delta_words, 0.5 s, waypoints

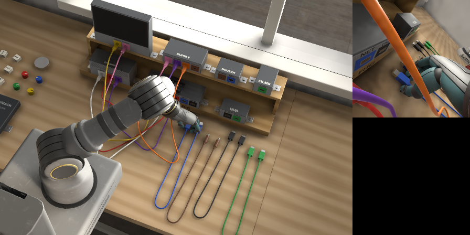R 90 1367 883, 4 99 10, 94 0 -33, 22, tips 13 22 104, 20 57 105, 5 57 105. Base. Camera 2160, 3 83 56, 100 -4 0

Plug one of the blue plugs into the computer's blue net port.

R down 1 tipaway 0 close 10t500506500i500494500m500495500 B500500500
